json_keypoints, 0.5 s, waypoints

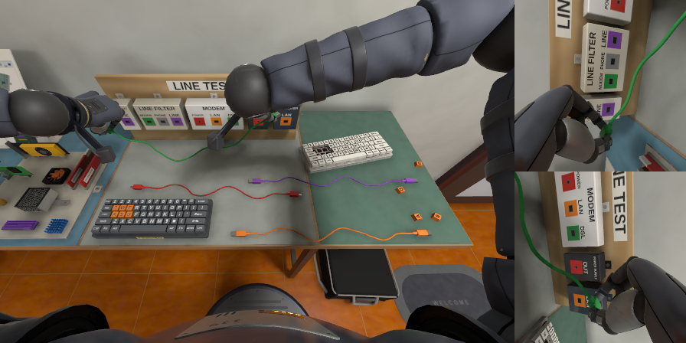R 538 -30 205, 34 -54 -77, 85 52 0, 3, tips 15 34 125, 16 58 126, 6 44 64, -10 43 57, -22 41 52. L 530 392 170, 30 56 -77, -88 48 0, 3, tips 15 -34 124, 16 -59 126, 7 -45 64, -10 -42 57, -22 -41 52. Base. Head 0 54. Camera 123 0 535, 59 0 -81, 0 -100 0
{"right": {"points": [497.3, 35.2, 297.1, 527.9, -36.0, 204.8, 547.2, -24.3, 204.9], "thumb": [14.7, 33.7, 124.6], "index": [15.7, 58.2, 125.6], "middle": [6.4, 44.3, 64.2], "ring": [-9.7, 42.8, 56.6], "little": [-21.6, 40.9, 51.9]}, "left": {"points": [493.6, 325.7, 262.4, 520.2, 397.8, 169.6, 540.0, 387.1, 169.6], "thumb": [15.0, -34.3, 124.1], "index": [15.6, -58.8, 126.1], "middle": [6.5, -44.8, 63.7], "ring": [-9.7, -41.9, 57.1], "little": [-21.9, -41.4, 51.8]}, "base": [0.0, 0.0, 0.000], "head": [0.001, 0.940]}

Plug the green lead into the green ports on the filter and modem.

{"right": {"points": [468.9, 47.6, 322.5, 524.5, -6.3, 230.2, 536.5, 9.6, 230.4], "thumb": [15.8, 42.4, 122.4], "index": [16.7, 49.9, 122.9], "middle": [6.3, 44.3, 64.0], "ring": [-9.8, 43.0, 56.4], "little": [-21.2, 40.8, 52.5]}, "left": {"points": [473.0, 332.0, 287.2, 525.4, 387.4, 193.9, 538.1, 372.0, 194.1], "thumb": [16.0, -42.2, 122.1], "index": [16.7, -50.7, 123.7], "middle": [6.5, -44.9, 63.6], "ring": [-9.8, -42.3, 56.7], "little": [-21.3, -40.8, 52.4]}}
